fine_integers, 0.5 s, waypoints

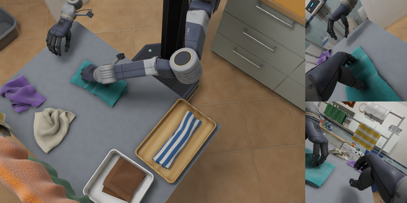R 497 -229 80, 57 26 -78, 77 16 61, 40, tips 15 19 124, 21 74 125, 4 74 125, -13 75 122, -28 77 109. L 490 -37 22, 0 -3 -100, -4 100 -3, 84, tips 15 2 126, 20 -96 126, 4 -98 126, -13 -95 122, -28 -95 107. Base. Camera 766 494 1099, -30 -23 -93, -61 79 0
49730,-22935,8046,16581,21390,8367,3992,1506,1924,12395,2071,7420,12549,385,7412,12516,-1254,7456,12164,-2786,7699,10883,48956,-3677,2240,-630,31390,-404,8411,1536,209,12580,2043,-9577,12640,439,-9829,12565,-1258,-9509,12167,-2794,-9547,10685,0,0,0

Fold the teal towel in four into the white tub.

49739,-22953,8028,16581,21391,8359,4024,1502,1935,12396,2114,7484,12536,415,7460,12490,-1251,7461,12160,-2815,7639,10906,48914,-3438,2283,-623,31390,-408,6335,1531,-1055,12587,2045,-8910,12672,434,-9231,12556,-1257,-9132,12163,-2807,-9304,10783,-11,14,-3
